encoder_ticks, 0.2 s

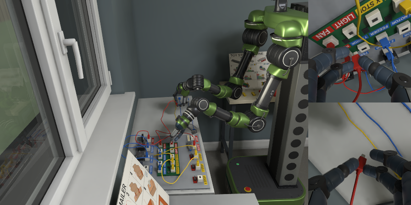R joints -36 25 98 120 93 54, 603 -21 130, 29 -26 -92, -72 57 -39, 9, tips 0 -10 145, 12 23 146, -12 11 143. L joints 11 13 110 159 67 52, 652 349 103, 50 -7 -86, 52 82 23, 8, tips 0 7 144, 12 -23 147, -12 -13 146. Torso joints 491. Base. Camera 651 1489 877, 6 -90 -44, -100 -3 -8
1636,2330,3158,3417,3108,2665,9,0,-10,145,12,23,146,-12,11,143,2176,2197,3299,3859,2812,2636,8,0,7,144,12,-23,147,-12,-13,146,491,0,0,2048

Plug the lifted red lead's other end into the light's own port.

1596,2331,3180,3372,3171,2847,0,0,8,136,12,22,146,-12,-14,130,2183,2175,3266,3862,2758,2652,0,0,-8,135,12,-23,147,-12,11,134,491,0,0,2048
